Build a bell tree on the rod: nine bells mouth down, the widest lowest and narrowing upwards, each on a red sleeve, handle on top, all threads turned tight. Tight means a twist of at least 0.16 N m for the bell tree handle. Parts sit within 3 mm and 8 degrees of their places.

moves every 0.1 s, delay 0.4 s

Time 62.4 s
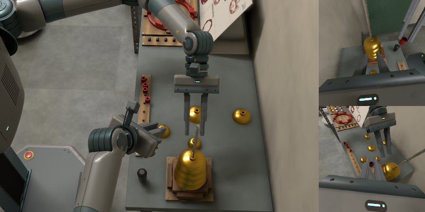C556 R504728380542571556580500440017e448686260 L529745392498571429400500503034e477703508

R530454479 L510539557
R529456493 L509542551
R524464504 L506538538
R517473509 L504531525
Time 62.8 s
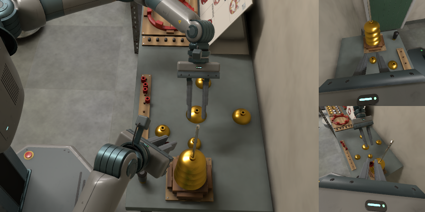C556 R511715363542571557580500440017e439682254 L532754411498571429400500503034e471709518

R510483508500500499500 L501519512
L500509505
hold
hold
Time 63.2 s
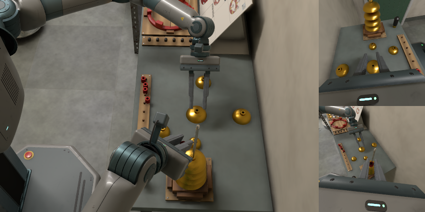C556 R520703360542571556580501440017e443677257 L535767426498570429400500503034e466716523

hold
hold
hold
hold
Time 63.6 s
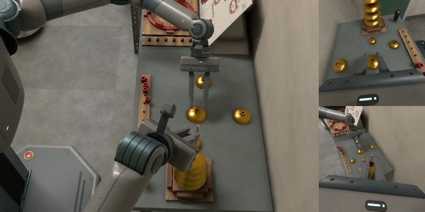C556 R522700362543571556580500440017e444676259 L535770428498571429400500503034e466717523

R498500501
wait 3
R500484502 L499508500
R503471505e506484510 L499515500e502506495
R508469513 L499519500e503508494
R514478520 L499517500
R514491521 L499511500
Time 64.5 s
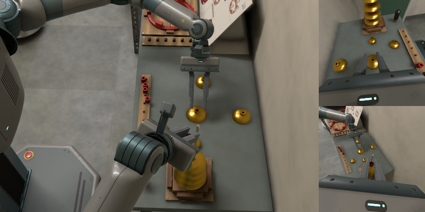C556 R522700362542571556580500440017e444676259 L536770428498571429400500503034e466717523

R512500517 L499507500500500500479
R507506510
R502509505
R500507501
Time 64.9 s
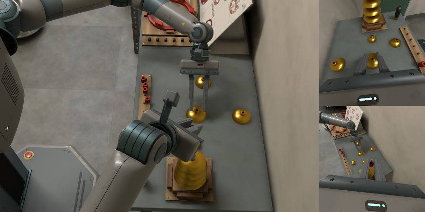C556 R524692366542571556580500440017e449671264 L536776428498571429400500503034e466719522

R499504500
L499499500500500500493
hold
hold
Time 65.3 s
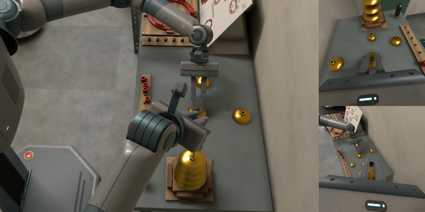C556 R527694370542571556580500440017e451672266 L536777428498571429400500503018e466720522

L499499500500500500504
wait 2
R499508500 L499493500
R499519500 L499486499
R499534500 L498474498
R498544500 L498464496
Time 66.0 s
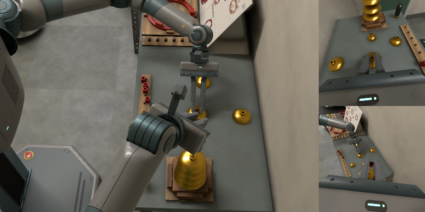C556 R527695369542571556580500440017e450672266 L536777428498571429400500503018e466720522

R498551500 L497457493
R498555500e500527494 L497453491
R499556500e500526495 L496454489
R499555500e500524496 L496457487
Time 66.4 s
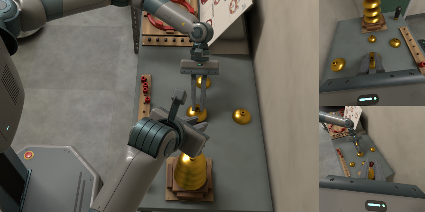C556 R527703370543571556580500440017e450676264 L535772428498571429400500503018e466717523

R498553500 L496461486
R498549500 L496464486
R498540500 L495467486
R499530500 L495469486
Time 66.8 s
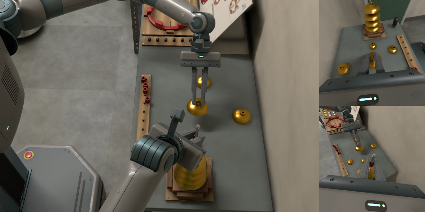C556 R527721370543571556580500440017e450684262 L535758425498571430400500503018e467710523

R499519500 L496471486
R499510500500500500514 L496472487
L496474487e507486491
L496475487e506486492
